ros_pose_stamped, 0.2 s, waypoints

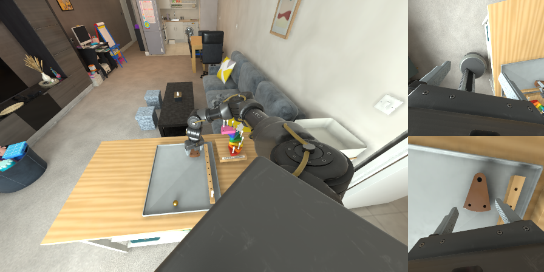R 552 -410 55, 16 -5 -99, -32 -95 0, 84. L 450 299 429, 0 0 -100, 44 -90 0, 110. Base. Head -45 45. Camera 107 -58 755, 50 -50 -71, -71 -71 0
right_pose: {position: {x: 0.5522, y: -0.4098, z: 0.0546}, orientation: {x: 0.983, y: -0.160, z: 0.085, w: 0.014}}
right_gripper: {position: 0.0844}
left_pose: {position: {x: 0.4500, y: 0.2993, z: 0.4294}, orientation: {x: 0.974, y: 0.228, z: 0.000, w: 0.002}}
left_gripper: {position: 0.1100}
base: {forward: 0.0000, left: 0.0000, turn_left: 0.000}
head: {pan: -0.785, tilt: 0.784}

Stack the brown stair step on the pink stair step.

right_pose: {position: {x: 0.5518, y: -0.4103, z: 0.0240}, orientation: {x: 0.983, y: -0.160, z: 0.085, w: 0.014}}
left_pose: {position: {x: 0.4504, y: 0.2995, z: 0.4292}, orientation: {x: 0.974, y: 0.227, z: 0.002, w: -0.001}}
head: {pan: -0.773, tilt: 0.785}
